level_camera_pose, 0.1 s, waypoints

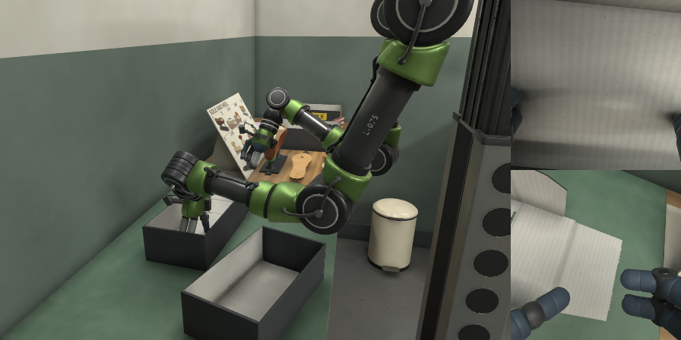R -36 428 1233, -50 83 25, -3 -30 95, 40, tips 0 -29 130, 12 27 131, -12 28 130. L -159 538 921, -5 100 0, 29 2 96, 126, tips 0 79 144, 12 -74 147, -12 -74 146. Base. Camera 552, 0 34 94, 100 0 0
R491607558450583525497470595040t500500500i500500500m500500500 L460634480495600500529502596126t500500500i500500500m500500500 B500500500

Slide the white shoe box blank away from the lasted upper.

R510617551489599506542499591040m500499499 L460637477496600498529503596122t500484506
